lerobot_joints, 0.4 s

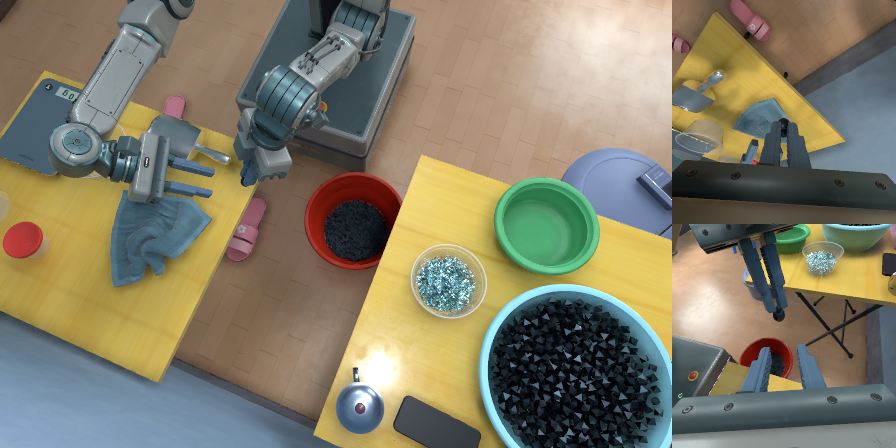R joints 45 -12 52 47 -105 89, 671 50 170, -28 77 -58, 94 34 0, 30. L joints 25 -7 101 14 -105 -39, 635 123 182, 33 -35 -88, 73 69 0, 7. Torso joints 590. Camera 883 411 919, -28 -14 -95, -36 93 -3
{"right_j1.pos": 45.3, "right_j2.pos": -11.7, "right_j3.pos": 52.4, "right_j4.pos": 47.3, "right_j5.pos": -105.1, "right_j6.pos": 89.2, "right_grip.pos": 27, "left_j1.pos": 25.4, "left_j2.pos": -7.1, "left_j3.pos": 101.0, "left_j4.pos": 13.6, "left_j5.pos": -105.3, "left_j6.pos": -38.7, "left_grip.pos": 6, "t1.pos": 589.9}

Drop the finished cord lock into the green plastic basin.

{"right_j1.pos": 46.6, "right_j2.pos": -10.0, "right_j3.pos": 53.0, "right_j4.pos": 49.0, "right_j5.pos": -106.9, "right_j6.pos": 90.1, "right_grip.pos": 27, "left_j1.pos": 18.4, "left_j2.pos": 7.0, "left_j3.pos": 110.1, "left_j4.pos": 20.5, "left_j5.pos": -101.1, "left_j6.pos": -20.2, "left_grip.pos": 5, "t1.pos": 589.9}
